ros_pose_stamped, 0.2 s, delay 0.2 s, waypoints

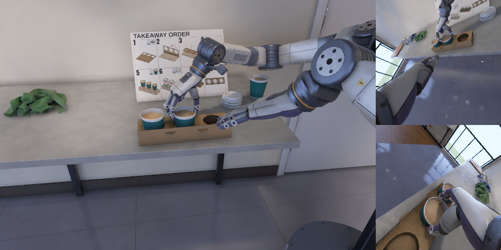R 639 -216 847, 0 0 -100, 91 41 0, 71, tips 15 3 124, 24 90 125, 6 89 125, -10 43 56, -22 41 51. L 466 107 953, 0 0 -100, -75 66 0, 31, tips 56 -104 75, 27 -144 96, 5 -156 100, -18 -144 98, -40 -123 85. Base. Camera 640 563 1279, -2 -85 -52, -100 2 0
right_pose: {position: {x: 0.6388, y: -0.2161, z: 0.8469}, orientation: {x: 0.545, y: 0.838, z: 0.002, w: 0.001}}
right_gripper: {position: 0.0714}
right_thumb: {thumb_x: 0.0150, thumb_y: 0.0027, thumb_z: 0.1244}
right_index: {index_x: 0.0240, index_y: 0.0897, index_z: 0.1254}
right_middle: {middle_x: 0.0063, middle_y: 0.0885, middle_z: 0.1252}
right_ring: {ring_x: -0.0100, ring_y: 0.0433, ring_z: 0.0556}
right_little: {little_x: -0.0221, little_y: 0.0415, little_z: 0.0507}
left_pose: {position: {x: 0.4660, y: 0.1071, z: 0.9530}, orientation: {x: -0.410, y: 0.912, z: -0.001, w: 0.001}}
left_gripper: {position: 0.0311}
left_thumb: {thumb_x: 0.0560, thumb_y: -0.1036, thumb_z: 0.0747}
left_index: {index_x: 0.0269, index_y: -0.1437, index_z: 0.0962}
left_middle: {middle_x: 0.0048, middle_y: -0.1557, middle_z: 0.0996}
left_ring: {ring_x: -0.0176, ring_y: -0.1445, ring_z: 0.0979}
left_little: {little_x: -0.0398, little_y: -0.1231, little_z: 0.0853}
base: {forward: 0.0000, left: 0.0000, turn_left: 0.000}

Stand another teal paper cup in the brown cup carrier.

right_pose: {position: {x: 0.6385, y: -0.2161, z: 0.8476}, orientation: {x: 0.545, y: 0.838, z: 0.003, w: -0.003}}
right_gripper: {position: 0.0931}
right_thumb: {thumb_x: 0.0149, thumb_y: -0.0070, thumb_z: 0.1244}
right_index: {index_x: 0.0240, index_y: 0.1005, index_z: 0.1254}
right_middle: {middle_x: 0.0063, middle_y: 0.1014, middle_z: 0.1251}
right_ring: {ring_x: -0.0100, ring_y: 0.0413, ring_z: 0.0596}
right_little: {little_x: -0.0221, little_y: 0.0405, little_z: 0.0537}
left_pose: {position: {x: 0.4661, y: 0.1071, z: 0.9527}, orientation: {x: -0.407, y: 0.913, z: -0.002, w: 0.002}}
left_gripper: {position: 0.0315}
left_thumb: {thumb_x: 0.0552, thumb_y: -0.1037, thumb_z: 0.0747}
left_index: {index_x: 0.0270, index_y: -0.1437, index_z: 0.0963}
left_middle: {middle_x: 0.0047, middle_y: -0.1558, middle_z: 0.0996}
left_little: {little_x: -0.0399, little_y: -0.1232, little_z: 0.0855}
base: {forward: 0.0000, left: 0.0002, turn_left: 0.000}
